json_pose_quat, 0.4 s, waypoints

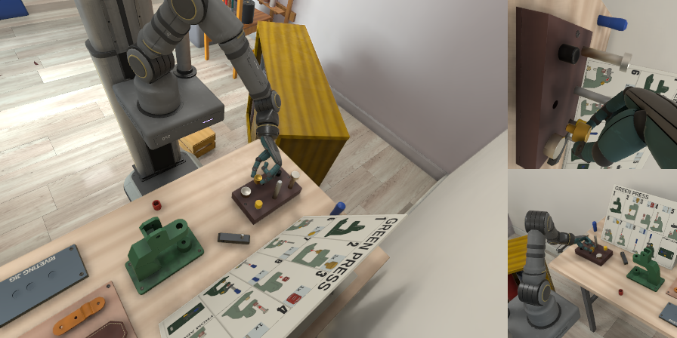R 489 88 79, 18 -80 -58, 97 23 0, 10, tips 13 23 104, 13 54 105, 6 37 56. Base. Camera 764 -235 672, -41 44 -80, 61 78 12
{"arm": {"position": [0.489, 0.088, 0.079], "rotation": [0.360, 0.552, 0.695, -0.287], "gripper": 0.010, "thumb": [0.013, 0.023, 0.104], "index": [0.013, 0.054, 0.105], "middle": [0.006, 0.037, 0.056]}, "base": [0.000, 0.000, 0.000]}

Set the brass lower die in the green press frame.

{"arm": {"position": [0.513, -0.084, 0.088], "rotation": [0.307, 0.659, 0.596, -0.342], "gripper": 0.000, "thumb": [0.014, 0.028, 0.103], "index": [0.013, 0.049, 0.104]}}
